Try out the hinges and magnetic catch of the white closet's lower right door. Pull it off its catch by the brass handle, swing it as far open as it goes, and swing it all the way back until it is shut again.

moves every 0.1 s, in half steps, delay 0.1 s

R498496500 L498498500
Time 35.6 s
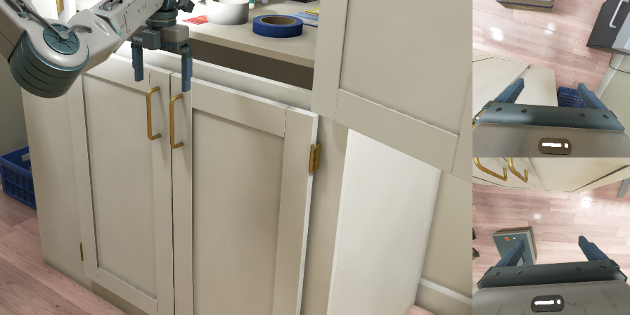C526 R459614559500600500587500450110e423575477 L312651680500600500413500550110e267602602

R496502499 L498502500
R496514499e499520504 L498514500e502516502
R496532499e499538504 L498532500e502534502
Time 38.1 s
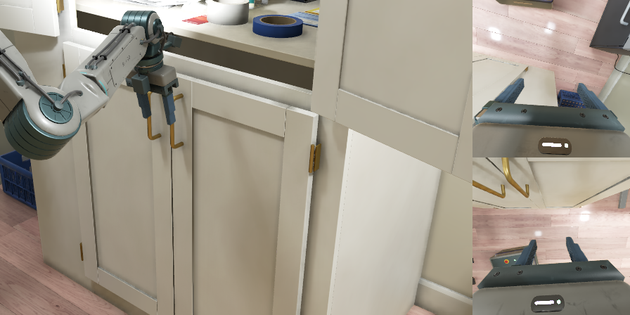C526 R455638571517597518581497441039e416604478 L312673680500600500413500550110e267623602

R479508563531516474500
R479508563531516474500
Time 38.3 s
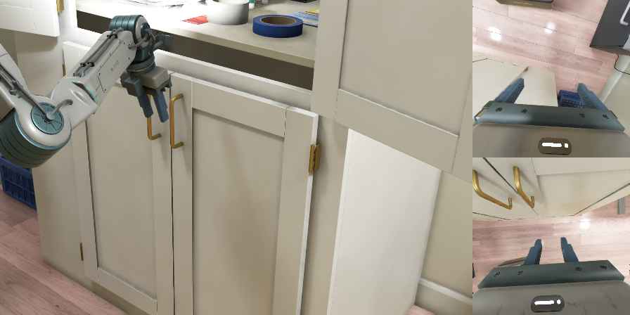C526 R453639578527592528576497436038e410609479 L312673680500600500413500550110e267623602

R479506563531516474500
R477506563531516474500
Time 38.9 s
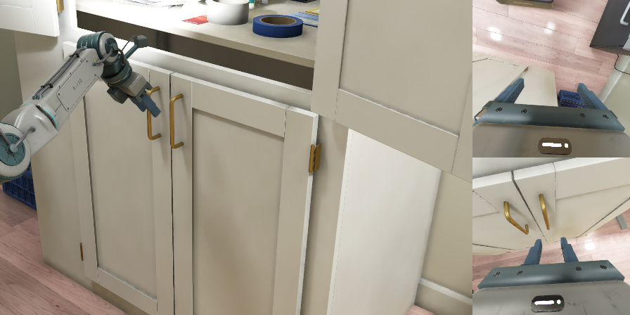C526 R448641592548576543567499426038e390623487 L312673680500600500413500550110e267623602

R493500513508504494500
hold
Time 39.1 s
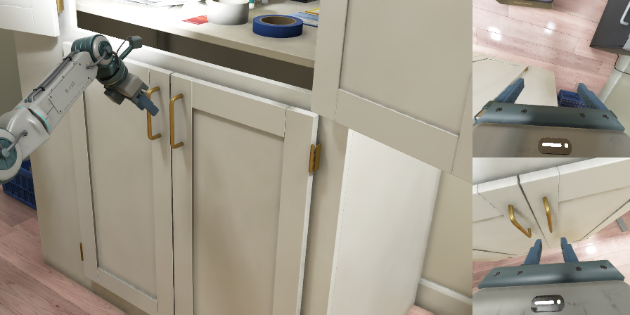C526 R448641593550575544566500425038e387624489 L312673680500600500413500550110e267623602

hold
hold
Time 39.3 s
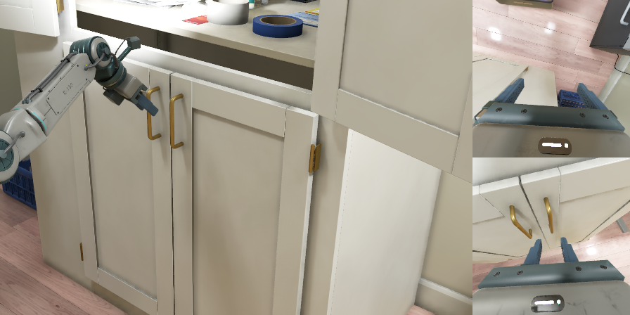C526 R448641594550574544566500425038e386624489 L312673680500600500413500550110e267623602

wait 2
R498496500
R498494498
hold
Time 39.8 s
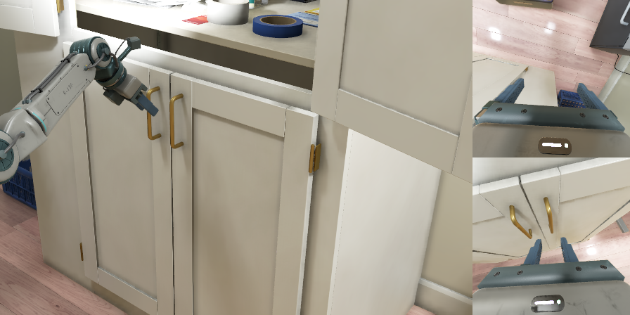C526 R448641594550574544566500425038e386624489 L312673680500600500413500550110e267623602

hold
hold
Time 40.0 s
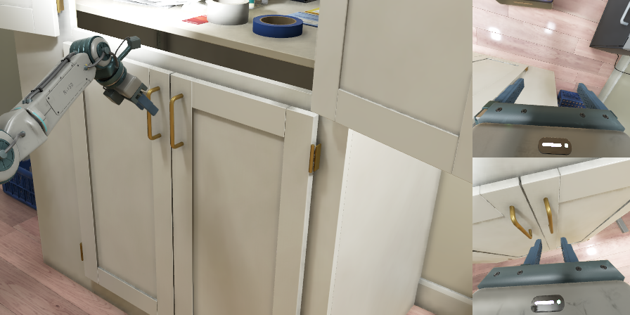C526 R448641593550574544566500425038e387624488 L312673680500600500413500550110e267623602

R506504508
R517514516
R535528528
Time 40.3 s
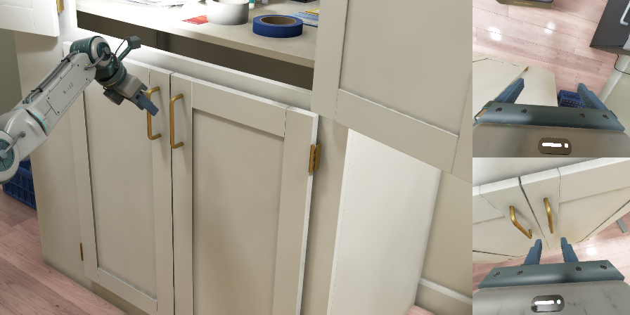C526 R448642594550574544566500425038e387624490 L312673680500600500413500550110e267623602

R547536537
R552538543
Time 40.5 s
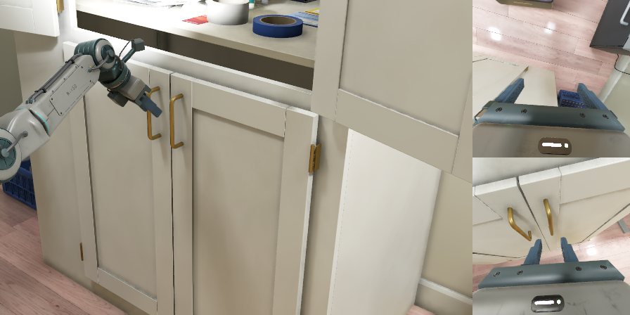C526 R452645597550574544566500425038e388624493 L312673680500600500413500550110e267623602

R550534542
R541528536
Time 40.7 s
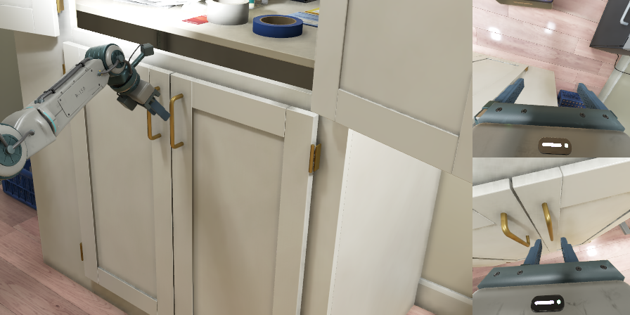C526 R457648601550574544566500425038e389624498 L312673680500600500413500550110e267623602

R535522528
R524514520
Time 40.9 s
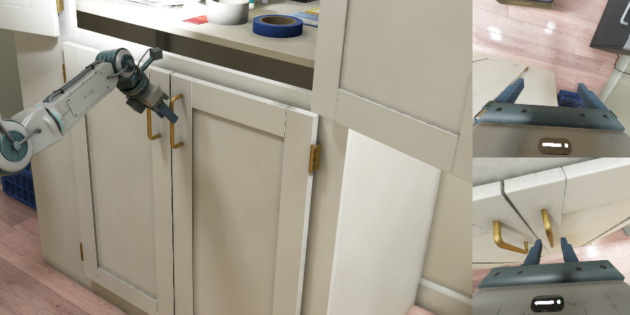C526 R460651604550575544566500425038e390624502 L312673680500600500413500550110e267623602

R517506514
hold
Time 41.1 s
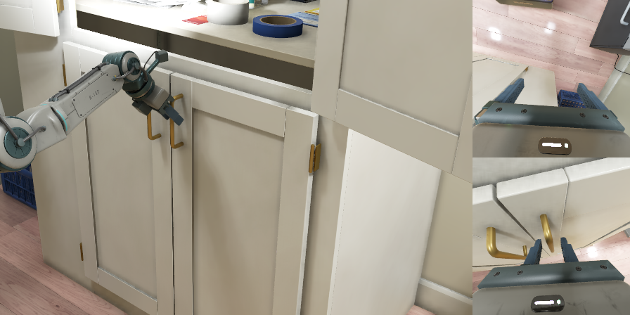C526 R463653606550574544566500425038e391624504 L312673680500600500413500550110e267623602

R502498502
hold
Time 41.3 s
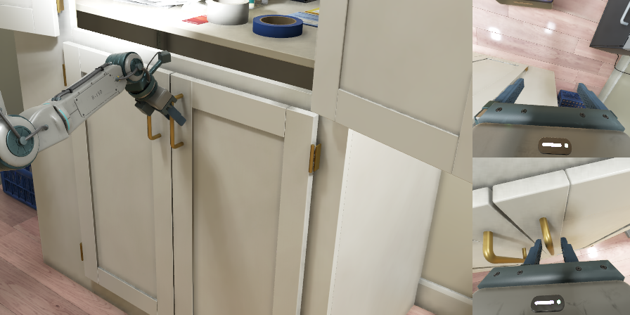C526 R463653607550574544566500425038e391624505 L312673680500600500413500550110e267623602

R498498500500500500462
hold
hold
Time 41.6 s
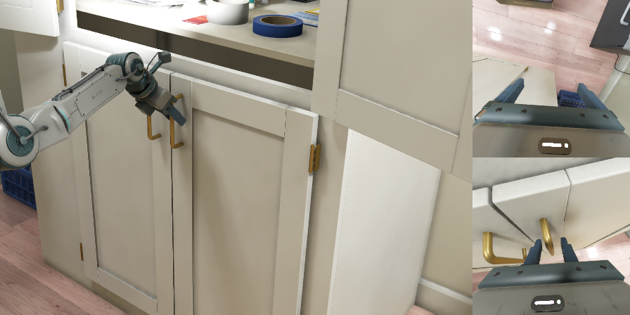C526 R463653607550575544566500425038e391624505 L312673680500600500413500550110e267623602

hold
hold
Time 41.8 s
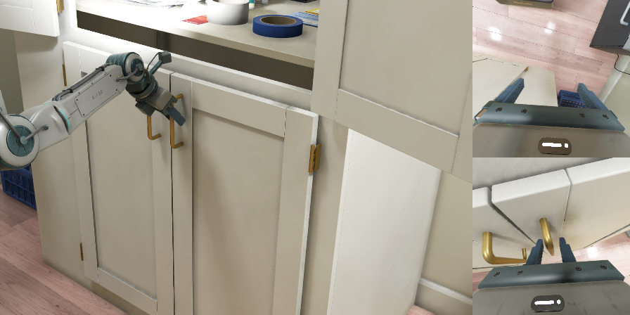C526 R463653607550575544566500425011e391624505 L312673680500600500413500549110e267623602

hold
hold
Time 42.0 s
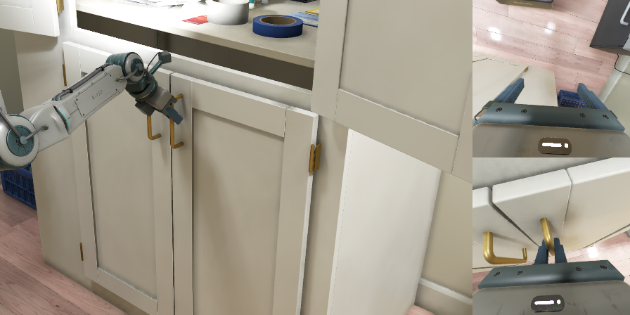C526 R463653607550575544566500425011e391624505 L312673680500600500413500549110e267623602

hold
R495496493500498498500
R491496486500496498500
R483496476500492498500
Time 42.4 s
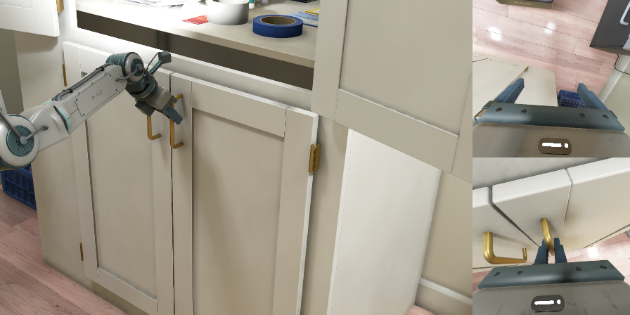C526 R463653606550575545567500426011e391624504 L312673680500600500413500550110e267623602

R477496464500488498500
R470496452500484498500
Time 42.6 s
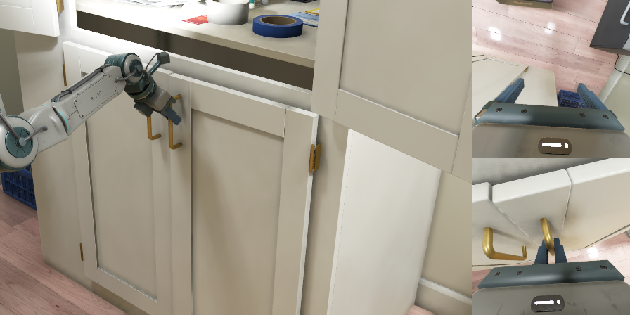C526 R461653604548575546569500428011e391624499 L312673680500600500413500550110e267623602

R466496441500480498500
R461496429500476498500
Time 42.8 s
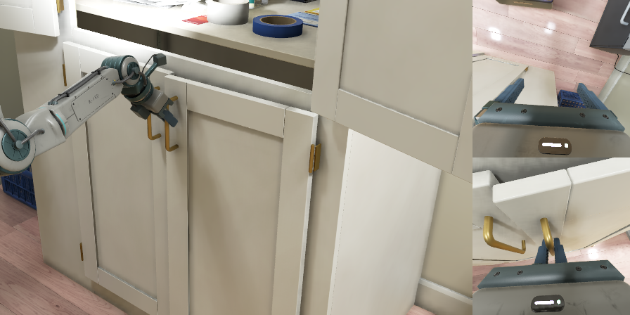C526 R459653600546574548572500431011e391623492 L312673680500600500413500550110e267623602

R460496417500474498500
R457496402500470500500
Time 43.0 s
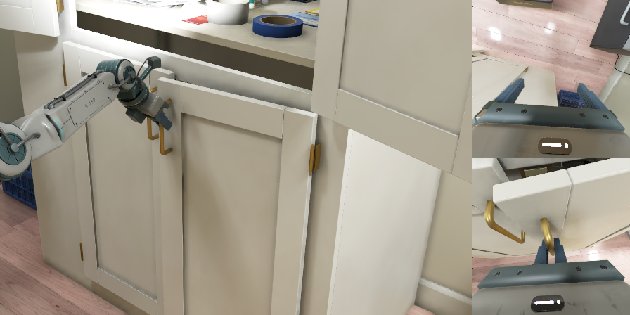C526 R455653594542574552577500437011e393620481 L312673680500600500413500550110e267623602

R458496390500466500500
R462496380500464500500
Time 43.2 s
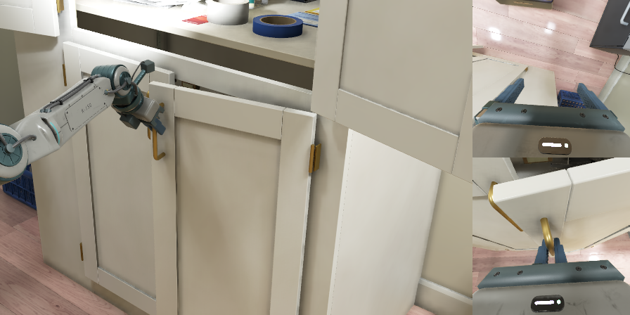C526 R452653586537574556583500444011e397613468 L312673680500600500413500550110e267623602

R467496375500462500500
R475496386498466500500
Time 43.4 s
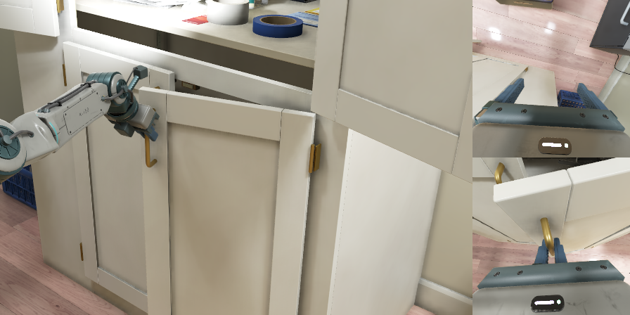C526 R448653575531574560589500455011e403601453 L312673680500600500413500550110e267623602

R483496402498472500500
R490496428498478502500
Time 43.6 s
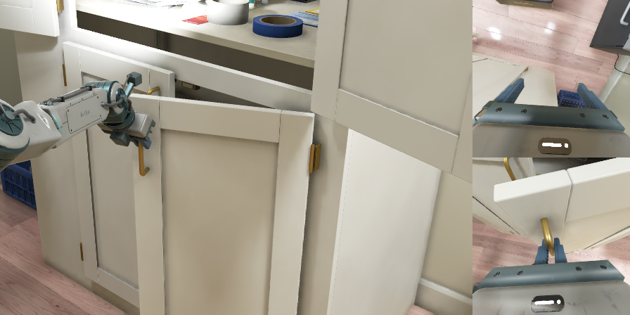C526 R446653565524573563593500464011e410587444 L312673680500600500413500550110e267623602

R493496449498486502527
R496496472498492502500
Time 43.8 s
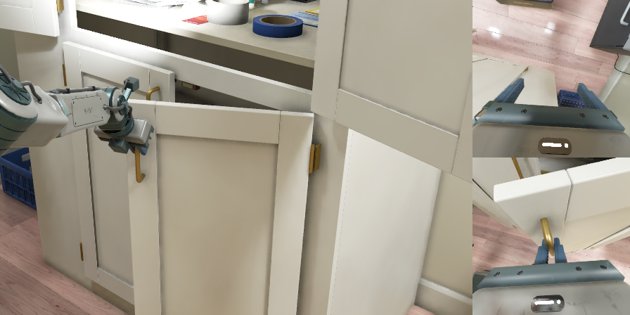C526 R446653558519573565596500472011e414578441 L312673680500600500413500550110e267623602

hold
hold
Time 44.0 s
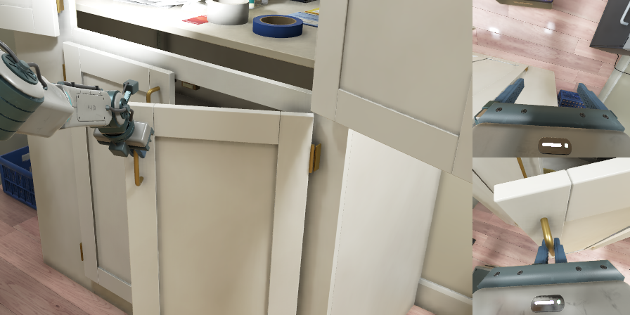C526 R446653557518573565596500473023e416575441 L312673680500600500413500550110e267623602

R498496498498500500500
R498496498
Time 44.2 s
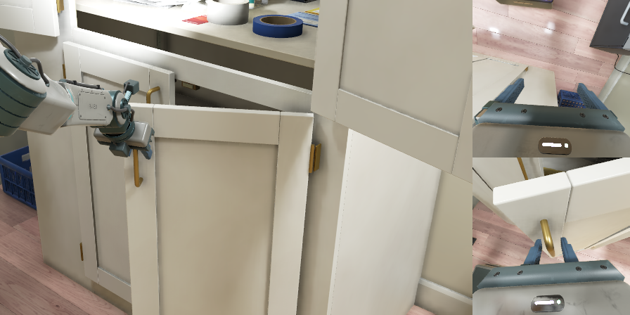C526 R446653557518574565596501473038e416575441 L312673680500600500413500550110e267623602

hold
hold
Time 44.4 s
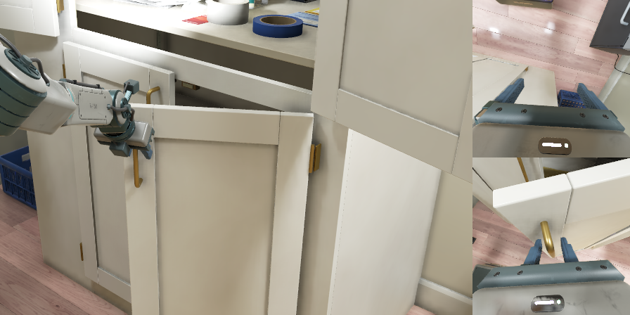C526 R446653556518574565596500473038e416575441 L312673680500600500413500550110e267623602

hold
R492496482498500498500
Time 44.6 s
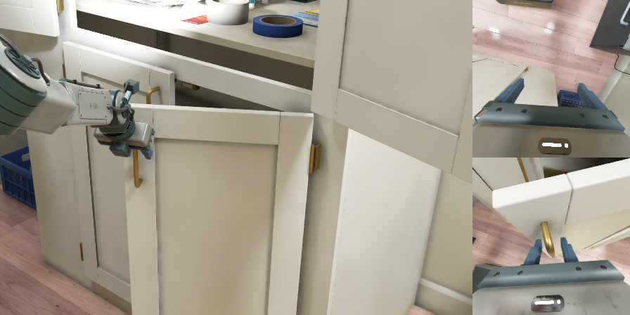C526 R446653556518574565596500473038e416575441 L312673680500600500413500550110e267623602

R483494465495502495500
R468492450488504489500
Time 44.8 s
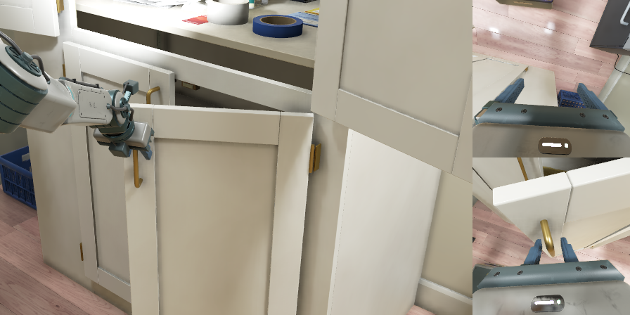C526 R445653554519575564596499473038e417571440 L312673680500600500413500550110e267623602

R457488445482508479500
R451482456478512472500
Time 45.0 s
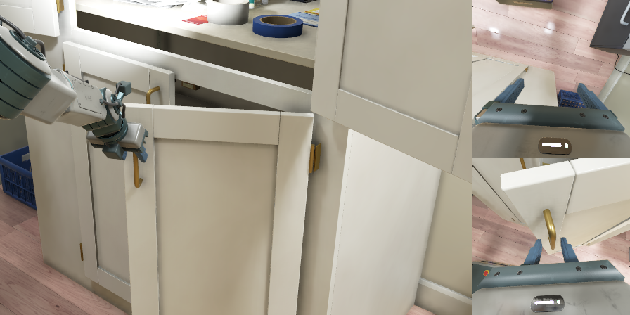C526 R441652548526577558595490470038e419565438 L312673680500600500413500550110e267623602

R449478472475514468540
R449474488473516467540
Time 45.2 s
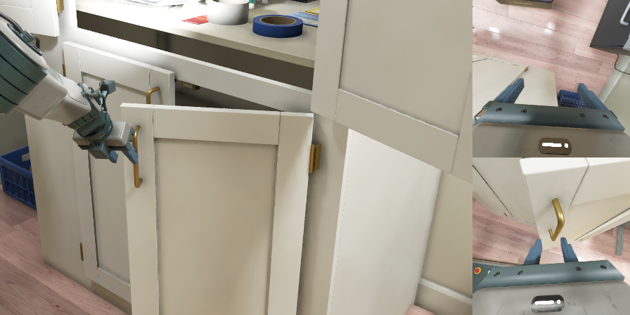C526 R437651546534578553593481468038e415568436 L312673680500600500413500550110e267623602

R451474501471514467540
R456474513471514467540
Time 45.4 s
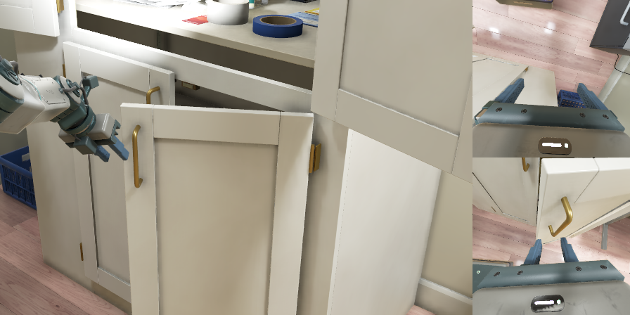C526 R432648546547578542588466466048e404581434 L312673680500600500413500550110e267623602

R460476524471514467540
R464478531471514467540
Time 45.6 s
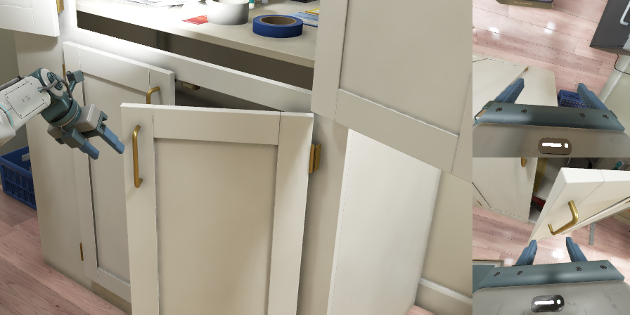C526 R429647548556576533582454466078e388597438 L312673680500600500413500550110e267623602

R467476538470516469527
R472476541472516469500 L498498500
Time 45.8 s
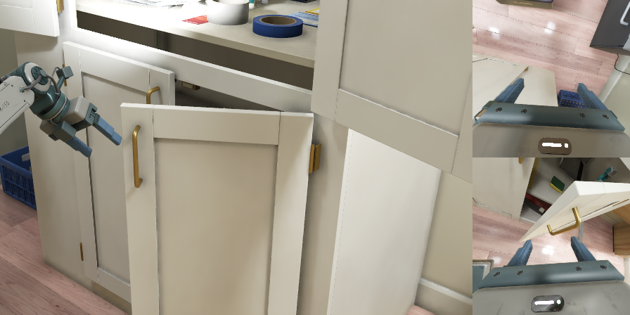C526 R426645551565572524575443467105e370613449 L312673680500600500413500550110e267623602

R476476544472516469500
R483478545471514467500
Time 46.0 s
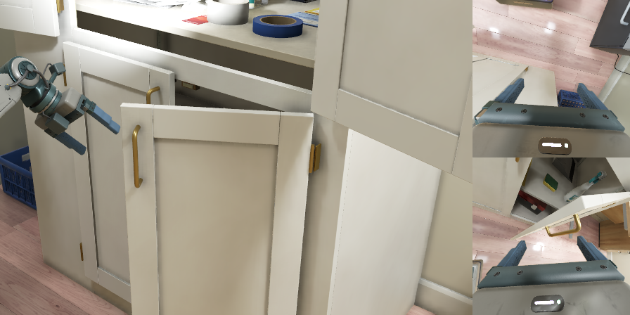C526 R425643554571569517570436468105e353622462 L312673680500600500413500550110e267623602

R489476547471514467500
R497478549471514467500
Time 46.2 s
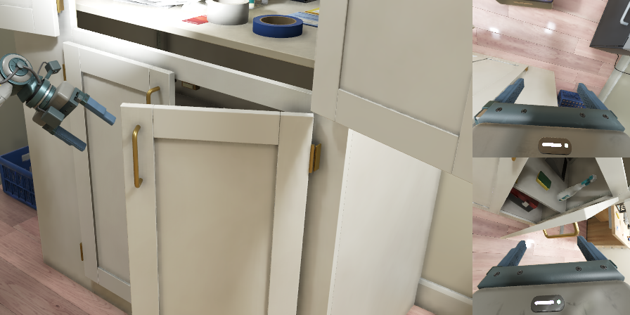C526 R424641560579560506559424473105e339627476 L312673680500600500413500550110e267623602

R505478548471514467500
R518478547471514467500
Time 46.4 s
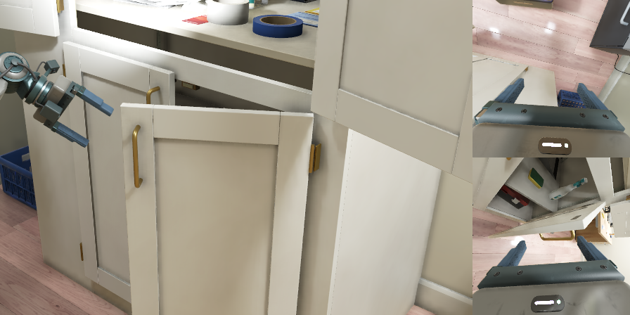C526 R424640563584554499553418476105e331629488 L312673680500600500413500550110e267623602

R529478546471514467500
R546480541473514467500
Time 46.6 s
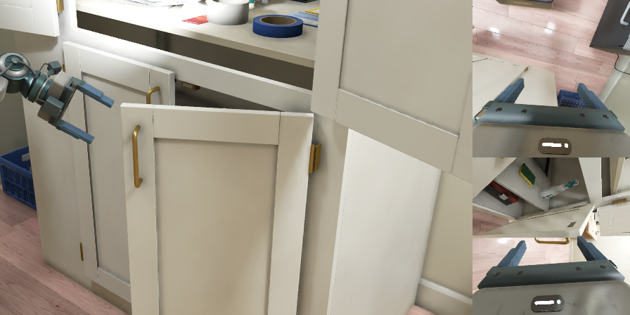C526 R426638567589545491543412482105e329629498 L312673680500600500413500550110e267623602

R560482532473512467500
R580484510478510472500
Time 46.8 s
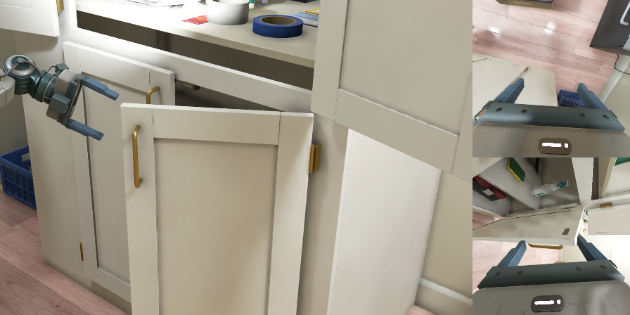C526 R432636572593532483531405489105e332631504 L312673680500600500413500550110e267623602

R589488486482508479500
R583492461491506488500
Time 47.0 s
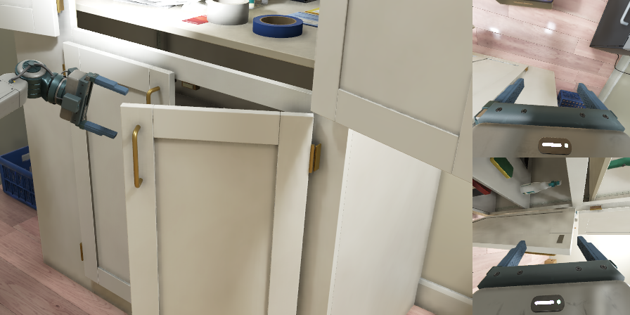C526 R439635571594526479526404493105e341632505 L312673680500600500413500550110e267623602

R565496441495504493500
R546496426499504496500
